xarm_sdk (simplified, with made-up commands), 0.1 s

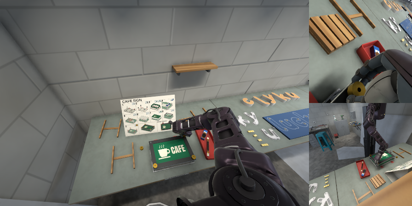R 409 -435 896, 1 0 -100, 0 -100 0, 19, tips 13 23 104, 21 53 105, 5 56 106, -8 35 48, -18 34 44. Base. Head -28 42. Camera 126 -43 1606, 66 -34 -67, -47 -89 0
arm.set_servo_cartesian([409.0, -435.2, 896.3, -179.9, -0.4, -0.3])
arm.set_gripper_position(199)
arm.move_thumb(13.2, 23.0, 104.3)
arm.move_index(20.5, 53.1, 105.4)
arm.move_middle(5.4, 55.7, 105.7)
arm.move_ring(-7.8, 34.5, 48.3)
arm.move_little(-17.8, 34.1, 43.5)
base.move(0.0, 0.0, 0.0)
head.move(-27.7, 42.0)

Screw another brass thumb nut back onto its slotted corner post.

arm.set_servo_cartesian([407.3, -434.8, 896.3, -179.8, 0.2, -26.8])
arm.set_gripper_position(40)
arm.move_thumb(12.2, 34.0, 101.3)
arm.move_index(19.5, 48.1, 103.4)
arm.move_middle(5.3, 49.6, 103.8)
arm.move_ring(-8.8, 35.5, 47.3)
arm.move_little(-17.6, 34.2, 43.4)
